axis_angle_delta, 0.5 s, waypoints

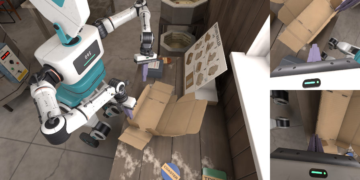R 432 -106 813, 18 0 -98, 98 0 18, 2. L 402 146 860, 6 -34 -94, -63 -74 23, 0. Base. Camera 716 -472 1634, -33 52 -79, 89 45 -7

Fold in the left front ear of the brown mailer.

right position: 0.0 0.0 0.1; rotation: -0.29 0.95 -0.11 0.1; gripper: 0.0
left position: 0.5 2.2 -3.6; rotation: -0.35 0.49 0.80 37.2
base: 0.0 0.0 0.0
